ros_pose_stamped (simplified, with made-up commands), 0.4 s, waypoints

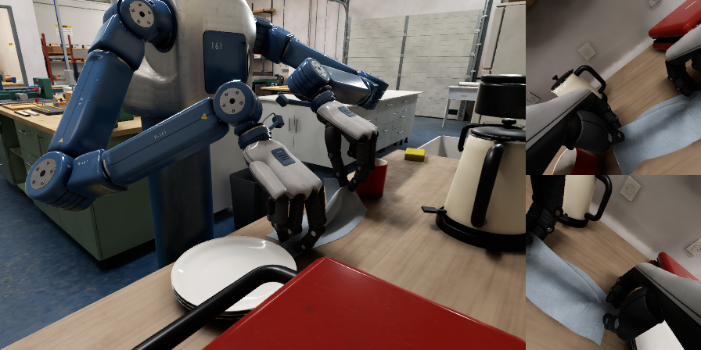R 660 -284 21, 0 0 -100, 100 -2 0, 22, tips 22 46 175, 33 90 177, 9 89 177, -14 57 93, -30 55 84. L 661 -60 76, 11 0 -99, -99 2 -11, 0, tips 29 -59 177, 33 -81 177, 11 -69 178, -14 -61 80, -31 -59 73. Camera 989 -747 344, -62 71 -32, 75 66 0
right_pose: {position: {x: 0.6595, y: -0.2835, z: 0.0212}, orientation: {x: -0.715, y: -0.699, z: 0.001, w: 0.002}}
right_gripper: {position: 0.0219}
right_thumb: {thumb_x: 0.0217, thumb_y: 0.0462, thumb_z: 0.1755}
right_index: {index_x: 0.0334, index_y: 0.0901, index_z: 0.1773}
right_middle: {middle_x: 0.0091, middle_y: 0.0886, middle_z: 0.1768}
right_ring: {ring_x: -0.0144, ring_y: 0.0567, ring_z: 0.0930}
right_little: {little_x: -0.0303, little_y: 0.0552, little_z: 0.0840}
left_pose: {position: {x: 0.6614, y: -0.0595, z: 0.0762}, orientation: {x: -0.700, y: 0.712, z: -0.037, w: 0.038}}
left_gripper: {position: 0.0000}
left_thumb: {thumb_x: 0.0290, thumb_y: -0.0592, thumb_z: 0.1773}
left_index: {index_x: 0.0327, index_y: -0.0811, index_z: 0.1769}
left_middle: {middle_x: 0.0110, middle_y: -0.0688, middle_z: 0.1777}
left_ring: {ring_x: -0.0141, ring_y: -0.0609, ring_z: 0.0797}
left_little: {little_x: -0.0309, little_y: -0.0590, little_z: 0.0726}

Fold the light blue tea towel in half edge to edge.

right_pose: {position: {x: 0.6588, y: -0.2828, z: 0.0149}, orientation: {x: -0.715, y: -0.699, z: 0.001, w: 0.002}}
right_gripper: {position: 0.0000}
right_thumb: {thumb_x: 0.0225, thumb_y: 0.0592, thumb_z: 0.1725}
right_index: {index_x: 0.0323, index_y: 0.0837, index_z: 0.1763}
right_middle: {middle_x: 0.0085, middle_y: 0.0812, middle_z: 0.1746}
right_ring: {ring_x: -0.0141, ring_y: 0.0572, ring_z: 0.0870}
right_little: {little_x: -0.0294, little_y: 0.0571, little_z: 0.0786}
left_pose: {position: {x: 0.6615, y: -0.0596, z: 0.0762}, orientation: {x: -0.700, y: 0.712, z: -0.038, w: 0.038}}
left_gripper: {position: 0.0002}
left_thumb: {thumb_x: 0.0259, thumb_y: -0.0936, thumb_z: 0.1624}
left_index: {index_x: 0.0304, index_y: -0.0682, index_z: 0.1720}
left_middle: {middle_x: 0.0066, middle_y: -0.0540, middle_z: 0.1696}
left_ring: {ring_x: -0.0144, ring_y: -0.0613, ring_z: 0.0794}
left_little: {little_x: -0.0303, little_y: -0.0589, little_z: 0.0726}
